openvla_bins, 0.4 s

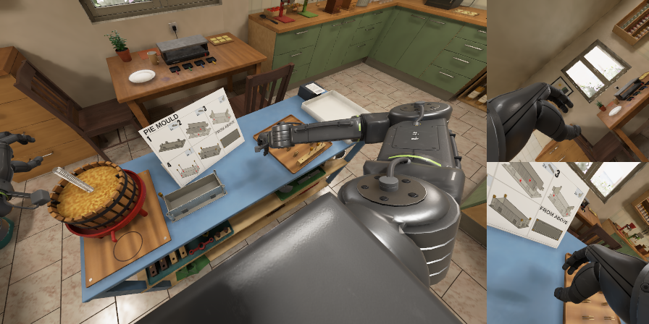R 84 -53 707, -1 56 83, -25 -80 54, 33, tips 13 16 105, 20 62 105, 5 61 105, -8 34 55, -18 33 50. L -501 -27 395, -29 -24 92, 22 92 31, 32, tips 13 -17 105, 20 -62 106, 5 -61 105, -8 -34 55, -18 -33 50. Base. Head -31 55. Camera 710, 0 -58 -82

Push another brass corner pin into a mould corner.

217 98 148 127 149 156 103 128 128 128 128 128 128 128 128 128 128 128 128 128 128 128 128 128 128 128 128 128 101 128 128 128 128 128 128 128 128 128 128 128 128 128 128 128 128 128 128 128 128
